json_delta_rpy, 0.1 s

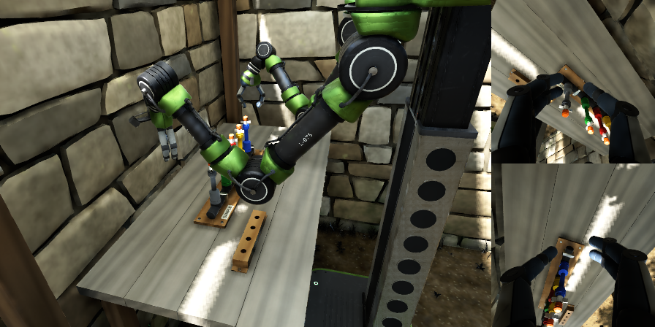R 516 -429 1003, 0 0 -100, -91 -42 0, 48, tips 0 -33 145, 12 32 146, -12 32 147. L 598 180 1062, 0 0 -100, 64 -77 0, 30, tips 0 24 145, 12 -23 146, -12 -23 146. Base. Camera 133 889 1476, 27 -83 -50, -96 -28 -5

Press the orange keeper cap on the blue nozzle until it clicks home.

{}
